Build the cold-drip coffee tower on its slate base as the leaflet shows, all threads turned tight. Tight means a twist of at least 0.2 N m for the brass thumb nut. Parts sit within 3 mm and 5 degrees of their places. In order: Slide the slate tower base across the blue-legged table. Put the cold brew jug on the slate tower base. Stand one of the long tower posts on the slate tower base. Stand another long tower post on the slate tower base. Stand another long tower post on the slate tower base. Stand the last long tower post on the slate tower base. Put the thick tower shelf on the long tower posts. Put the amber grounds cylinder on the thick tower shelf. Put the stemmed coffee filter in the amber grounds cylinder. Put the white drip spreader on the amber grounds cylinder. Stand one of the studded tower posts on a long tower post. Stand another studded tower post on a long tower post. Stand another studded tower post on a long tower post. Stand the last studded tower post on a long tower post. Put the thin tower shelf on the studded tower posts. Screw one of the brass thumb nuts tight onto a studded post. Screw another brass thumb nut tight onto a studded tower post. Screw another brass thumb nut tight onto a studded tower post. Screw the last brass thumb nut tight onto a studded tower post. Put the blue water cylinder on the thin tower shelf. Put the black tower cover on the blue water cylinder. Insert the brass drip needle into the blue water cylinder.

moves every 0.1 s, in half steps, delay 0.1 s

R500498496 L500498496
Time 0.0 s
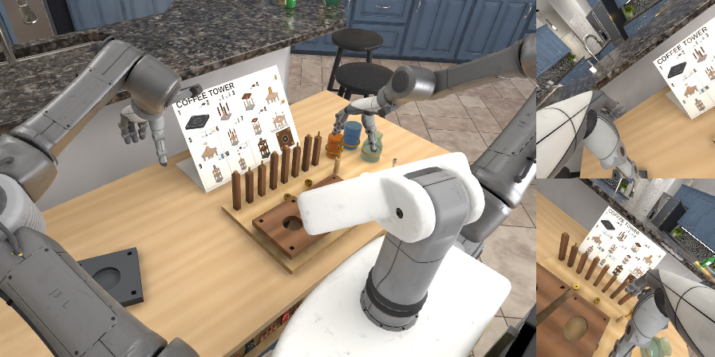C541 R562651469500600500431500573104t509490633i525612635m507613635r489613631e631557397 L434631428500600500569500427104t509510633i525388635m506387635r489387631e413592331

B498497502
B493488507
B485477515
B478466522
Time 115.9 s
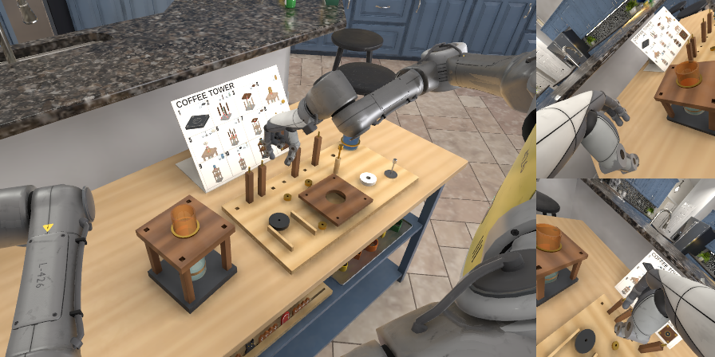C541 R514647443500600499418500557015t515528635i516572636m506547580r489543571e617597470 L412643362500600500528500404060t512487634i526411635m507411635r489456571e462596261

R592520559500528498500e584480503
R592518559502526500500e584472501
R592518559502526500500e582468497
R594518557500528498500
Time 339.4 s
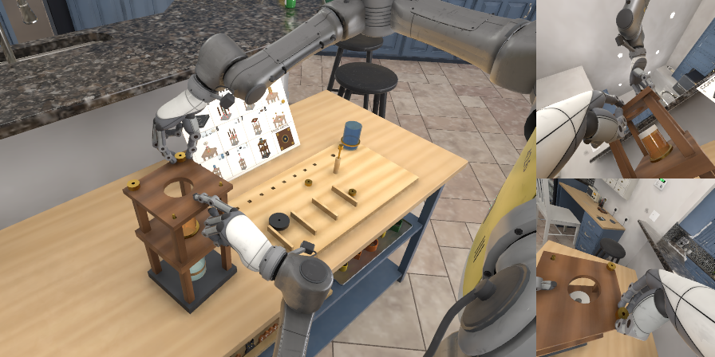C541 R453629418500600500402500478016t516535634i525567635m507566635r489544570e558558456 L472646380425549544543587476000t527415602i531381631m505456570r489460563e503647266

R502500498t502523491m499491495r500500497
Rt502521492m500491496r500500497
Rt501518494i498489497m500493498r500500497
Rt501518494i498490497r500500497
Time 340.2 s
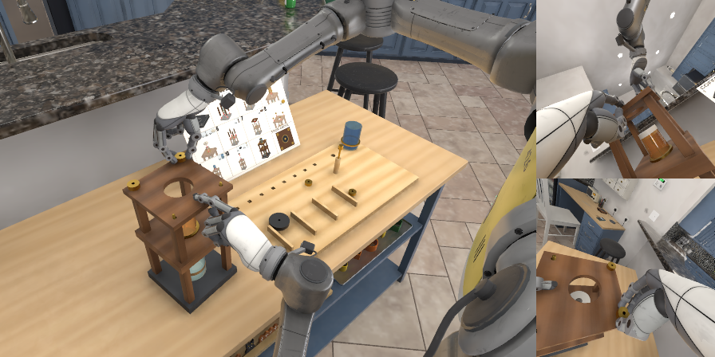C541 R453629418500600500402500479015t516535634i526567635m506565635r489545562e558558456 L472646380425549544542587476000t527415602i531381631m505456570r489460563e503647266

Rt500512497r499501498 Li499519505
Rt500511497i499494498m501497499 Li499520505
Rt500510497r500501499 Li498519505
R500500498500502500500t500513496m500496499
R500500498500534500500t500514496i498493498e496534500 Li499519504
R500498498500578500500t500514496m500495498 Li499519504
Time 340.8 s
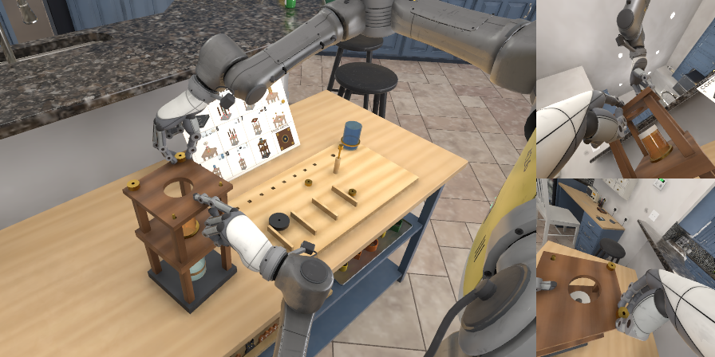C541 R453629418500600500402500482015t516535634i526567635m507566635r489546560e558560456 L472646380425549544542587476000t527415602i531381632m505456570r489460563e503647266

R498496498500604500500t500514496 Li499518504
R498496496502612500500t500513496 Li499519504
R500498496502616500500t500513496m500496498
R502498496502618500500t499512497i499494498e426518426
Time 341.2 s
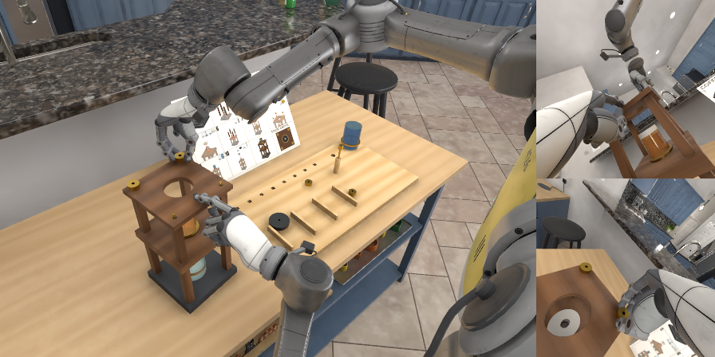C541 R453629418501600499415501553015t516535634i526567635m507566635r489546560e550567449 L472646380425549544543587476000t527415602i531381631m505456570r489460563e503647266

R502498496502616500500t500505498i500497499m500498499
R502500494504614498500t500499500i500501500m500500501
R502500496504582498500m500501500e442514422 Li498518505
R500500496504536498500
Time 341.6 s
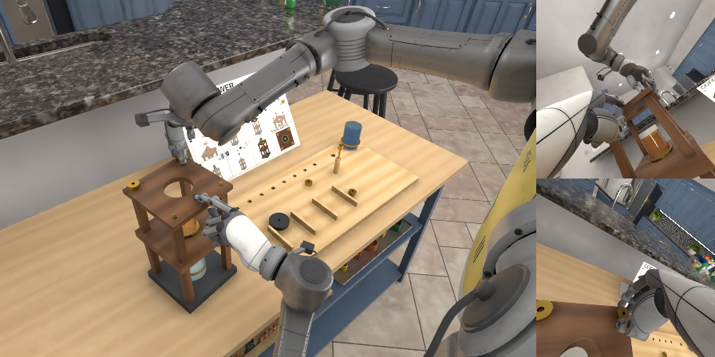C541 R453629417500600499480501598018t516534634i526568635m507567635r489546560e537571433 L472646380425549544543587476000t527415602i531382631m505456570r489460563e503647266

R502500500502476500500t500499500i500501500m500500499
R504498502500424500500t500498500i500502500m500501500
R506498504500394500500t499495500i500505500m500505500r500499502e563482582
R504496504500386500500m500506500r500499505 Li498519505
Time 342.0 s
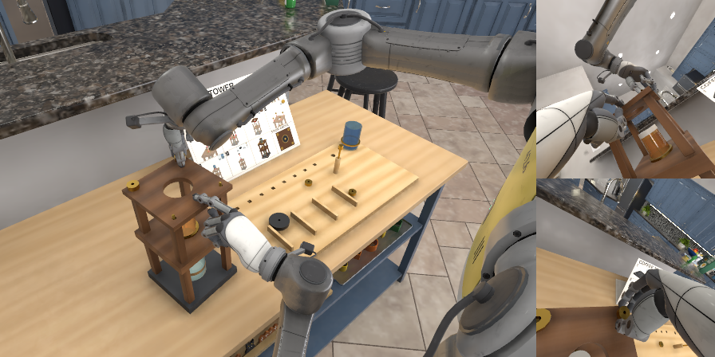C541 R453629417500600500445500584023t515531634i526571636m507570635r489546560e543569442 L472646380425549544543587476000t527415602i531381631m505456570r489460563e503647266

R502496502498384500500r500498508e568480572
R500498502498384500500t500502500i500499500m500500501r500498509 Li498519505
R500496504498386502500t501506500i500494500m500496500
R500496504496388502500e531456525 Le500498502
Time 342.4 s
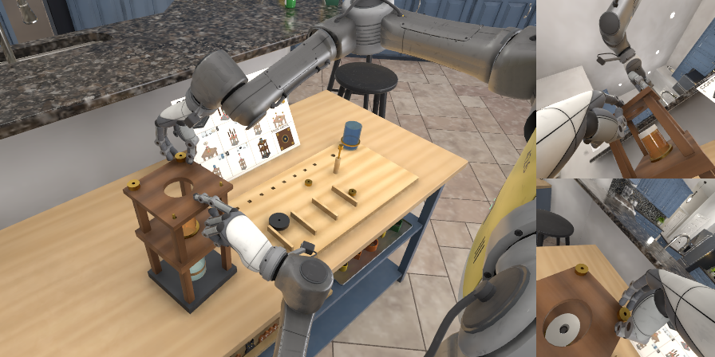C541 R453629417502600501403501525027t515530634i526573636m507573635r489544570e556565455 L472646380425549544543587476000t527415602i531381631m505456570r489460563e503647266

R500496504496418502500t501504500i500494500m500495500e512444508
R498498502496462504500t500499500m500496500
Rt501508498i499496499m500497499
Rt502524492i498490496m500492496r500500497
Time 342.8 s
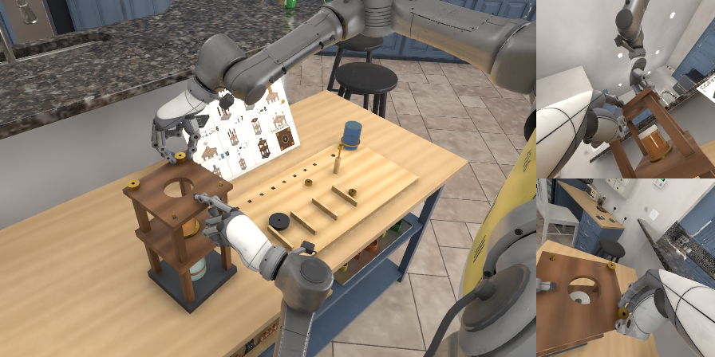C541 R453629418500600500402500478019t515532635i526567636m507567635r489543571e557558456 L472646380425549544543587476000t527415602i531381631m505456570r489460563e503647266

R502498500500528498500t504534486i497484494m499488494e498524500
R500496500500570498500t503529488i497485494m499489495r500500497
R500494498500602500500t502526490r500500497
R500494496502612502500t502524491i498485495m500490496r500500497
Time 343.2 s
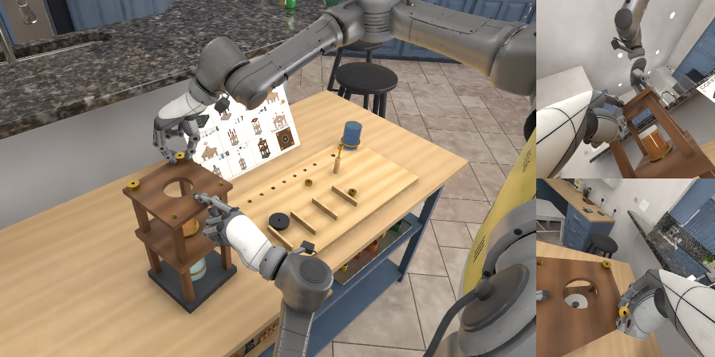C541 R453629418501600499401501510014t516536634i525566635m506566634r489543568e556563455 L472646380425549544543587476000t527415602i531381631m505456570r489460563e503647266

R500494496504616502500t502522492i498486496m500491497r500500497 Li499519505
R502496496504616500500t501520493i498489496m500493497r500501497
R502496496502616500500t500510497i499495498m500496498r500500499e425514418
R502498496502616500500t500501500i500500499m500500499r500500502
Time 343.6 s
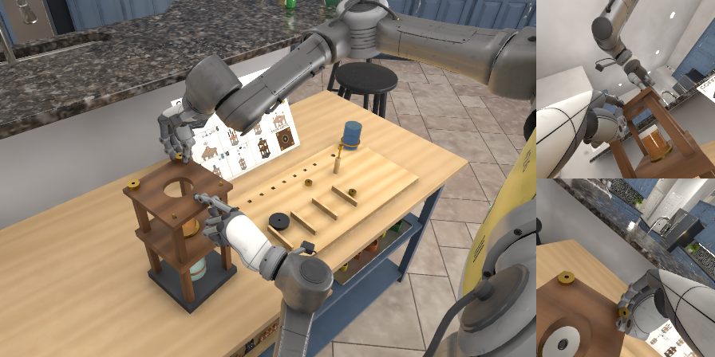C541 R453629418500600498449501586014t516535634i526566635m506566634r489544564e543568442 L472646380425549544543587476000t527415602i531381631m505456570r489460563e503647266

R502498496504592498500t500499500i500501500
R500500496504546498500m500501500
R500498500502488498500t500499500i499500500
R504498502502432498500i499501500e536482551
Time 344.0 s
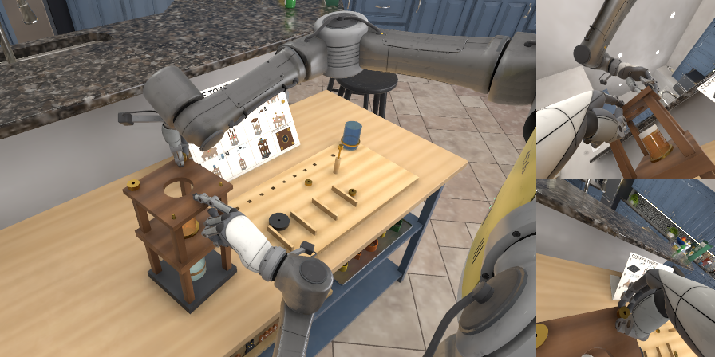C541 R452629417499600500487500599018t516534634i526568635m506569634r489544566e537570434 L472646380425549544543587476000t527415602i532381631m505456570r489460563e503647266

R506498504500398500500t499495500i500505500m500504500
R504496504500386500500t499494500i500506500m500507501r500500503 Li497520505
R502496502498386500500i500504500m501507501r500500504e572486574
R500496502498386502500m501502501
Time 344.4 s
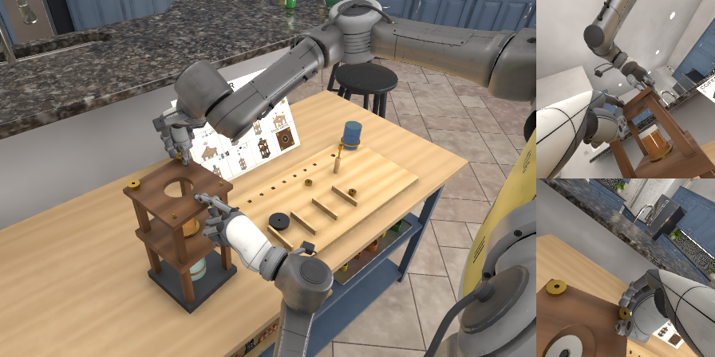C541 R453629417501600501418500557030t515528634i526574635m506575635r489544569e550566449 L472646380425549544543587476000t527415602i531381631m505456570r489460563e503647266

R500496502496386502500t501506500i500495500m501496500r500500503e555478548 Le500498502
R500498502496386500500t501506500m500495500e535454529
R498496502496410502500i500495500m500495500e512444508
R498498502498454504500t500499500i500496500m500495500
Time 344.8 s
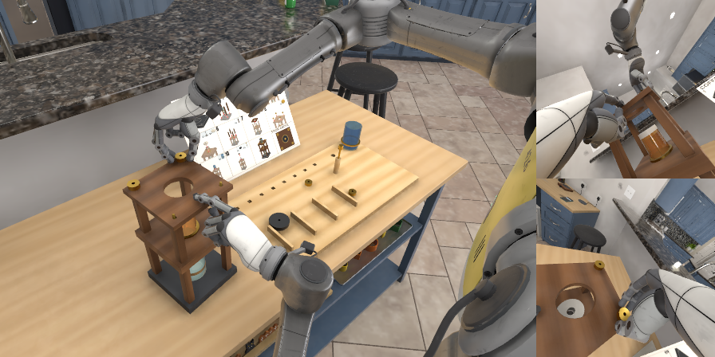C541 R453629418502600501401502490022t516532634i526569635m507571635r489544571e557558455 L472646380425549544542587476000t527415602i531381631m505456570r489460563e503647266

R500500500t500502499i500499499m500499499
R502498500t501516495i499493498m500494497r500500498
R502498498498520500500t503531488i498487495m499488494r500500497e498522500
R500496498498562500500t505541480i497479492m499482492r500500497e494548498 Li499520505
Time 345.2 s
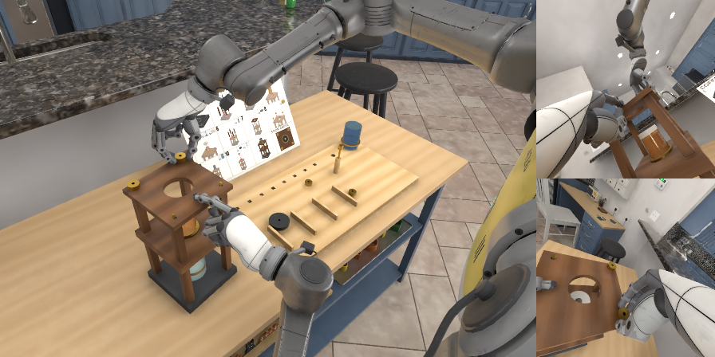C541 R453629418500600500402500480016t516535633i526567635m507567634r489544570e558558456 L472646380425549544542587476000t527415602i531381631m505456570r489460563e503647266

R500496498500596500500t505539480i496479491r500500497
R500496498502610500500t504537482r500500497e459526465
R498494496502614500500t504534484i496481492m499485493r500500497 Li499520505
R500496496502616500500t503530487i498484494m499488495r500500497
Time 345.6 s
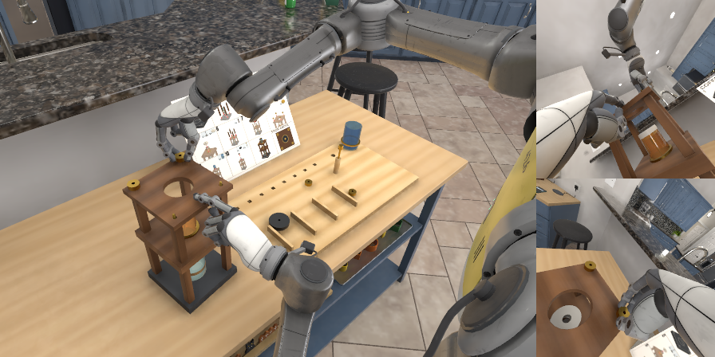C541 R453629418501600499411501545013t516536633i525566635m507565634r489544566e551565450 L472646380425549544543587476000t527415602i531382631m505456570r489460563e503647266

R502498496502618500500t501518494i499491497m500493497r500500499e423516417
R502498496504616500500t500503499i499499500m501499500r500500501
R502498496504598498500t500499500i499501500m501500500r500500502
R500500496504556498500i499501500m500501500
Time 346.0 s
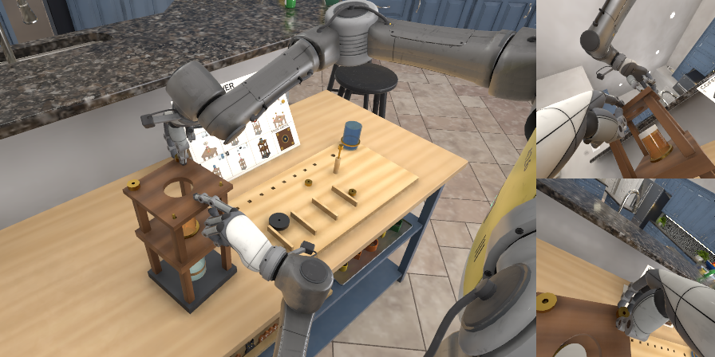C541 R453629417499600499473501596016t516535634i526567635m507567634r489544565e538570435 L472646380425549544542587476000t527415602i531381631m505456570r489460563e503647266

R500500498502502498500i499501500
R504500500502442498500t500500499m500500499e527484541
R506498502500402500500t500497500i499503500m500503500
R504496504498388500500t499493500i500505499m500507500r500500502e569480584 Li497519504
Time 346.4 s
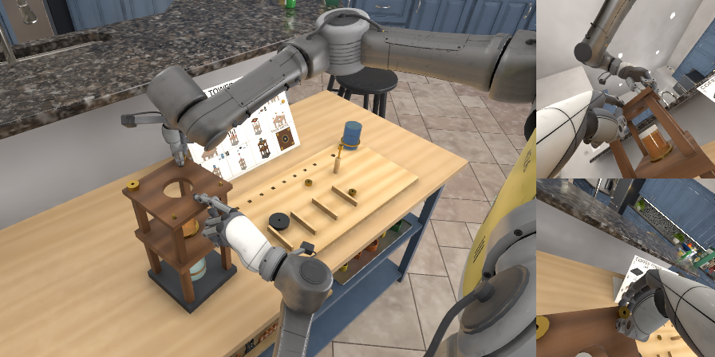C541 R453629417500600501461500592019t516534633i525570636m506568634r489544566e542568441 L472646380425549545542587476000t527415602i532381631m505456570r489460563e503647266

R502496504498384500500t499493501i500506500m500507501r500500503
R500496502498384502500t499496501i501502500m500504501r500500504e568486566
R500496502498384502500t500503501i500498501m500498501r500500503
R500496504498388500500t501506500i500496500m500493500 Li498519505
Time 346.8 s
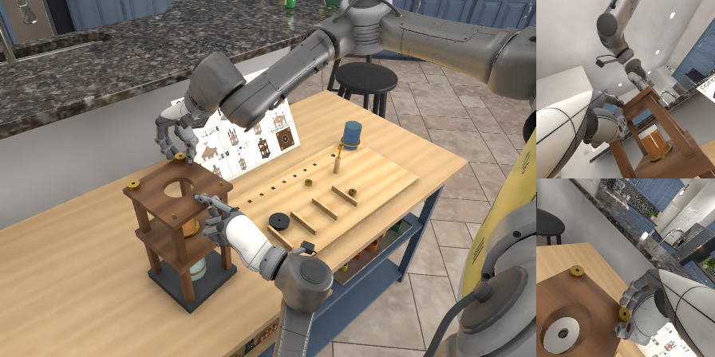C541 R453629417501600501406501533032t515527634i526575635m507575635r489544570e555563454 L472646380425549544543587476000t527415602i531382631m505456570r489460563e503647266

R500498504496402502500t501506500i500495500m500495500e518460515 L500510498i498519505e498502502
R498498502496444504500t501505500i500494500m500495500 Li499519505
Ri500495500m500496500
R502500498t500507498i500498499m500498499
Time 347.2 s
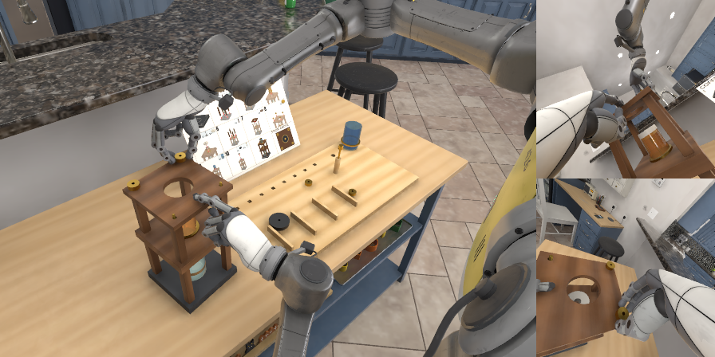C541 R453629418500600501402500478019t516533635i525568636m506568635r489544571e558558456 L472646380425549544543587476000t527415602i531381631m505456570r489460563e503647266

Rt502517494i499494497m500494497r500500497
R502500498t502522491i498491496m500493496
Rt502523491i498489496m500491496r500500497
Rt503529487i498485494m499488494r500500497
